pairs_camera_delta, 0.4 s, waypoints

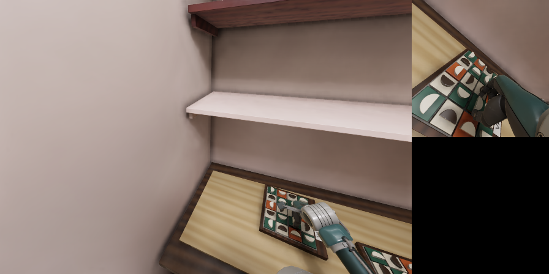R 398 374 618, 5 88 47, 40 -45 80, 18, tips 15 24 124, 15 70 125, 7 45 62, -10 43 56, -22 42 51. Base. Camera 692, 0 -87 -49

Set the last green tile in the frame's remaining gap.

position x=-1 y=+7 z=+4 grip=-15 thumb thumb_x=+1 thumb_y=+8 thumb_z=-2 index index_x=+1 index_y=-8 index_z=-2 middle middle_x=+0 middle_y=+0 middle_z=+0 ring ring_x=+0 ring_y=+0 ring_z=+0 little little_x=+0 little_y=+0 little_z=+1 | base forward=+0 left=+0 turn_left=+0.0
